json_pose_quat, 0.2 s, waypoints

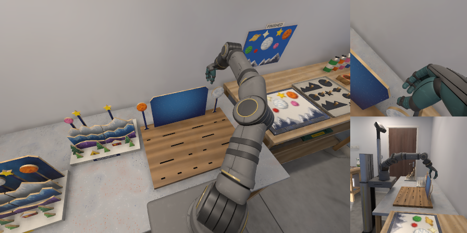R 612 -250 257, -10 0 -100, 100 0 -10, 18, tips 12 24 105, 18 54 106, 3 54 105. Base. Head -18 49. Camera 14 137 760, 62 -20 -75, -31 -95 0
{"arm": {"position": [0.612, -0.250, 0.257], "rotation": [0.035, -0.705, -0.707, 0.034], "gripper": 0.018, "thumb": [0.012, 0.024, 0.105], "index": [0.018, 0.054, 0.106], "middle": [0.003, 0.054, 0.105]}, "base": [0.000, 0.000, 0.000], "head": [-0.314, 0.855]}

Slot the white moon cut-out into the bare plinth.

{"arm": {"position": [0.612, -0.254, 0.257], "rotation": [0.036, -0.705, -0.707, 0.033], "gripper": 0.017, "middle": [0.003, 0.055, 0.105]}, "base": [-0.003, -0.051, -0.002], "head": [-0.314, 0.854]}
